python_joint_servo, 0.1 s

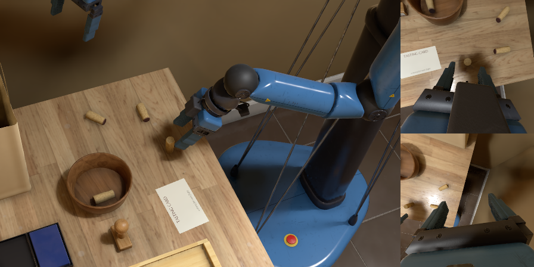R joints 1 38 84 2 -108 153, 675 -217 235, 24 3 -97, 44 -89 8, 94. L joints -20 -1 109 0 -77 0, 507 59 78, 48 -18 -86, -34 -94 0, 56. Torso joints 820. Camera 955 859 1359, -31 -50 -81, -91 41 10
right.servo_j([0.014, 0.669, 1.467, 0.034, -1.893, 2.677])
right.gripper.move(0.094)
left.servo_j([-0.352, -0.025, 1.900, -0.001, -1.339, 0.003])
left.gripper.move(0.056)
torso.move(0.820)

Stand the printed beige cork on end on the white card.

left.servo_j([-0.351, 0.006, 1.786, 0.000, -1.256, 0.002])
